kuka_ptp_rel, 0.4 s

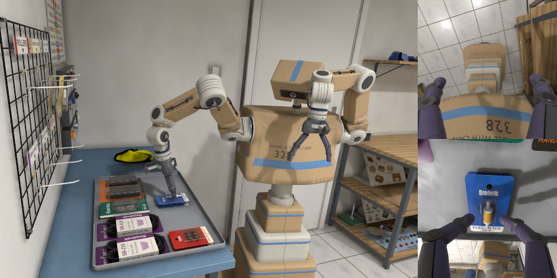R joints 136 20 100 115 57 37 -60, 180 -528 52, -5 24 -97, -98 -22 0, 38, tips 0 -28 146, 0 27 146. L joints 160 -16 -111 81 -49 68 -68, 281 -42 238, 0 0 -100, 0 -100 0, 126, tips 0 75 146, 0 -74 147. Torso joints 384. Base. Camera 1189 -555 566, -95 15 -28, 13 99 7

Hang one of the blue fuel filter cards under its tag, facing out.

R: PTP_REL {A1 -1.61, A2 0.70, A3 1.29, A4 0.69, A5 -0.43, A6 -2.18, A7 -0.66}
R: GRIP(37.8)
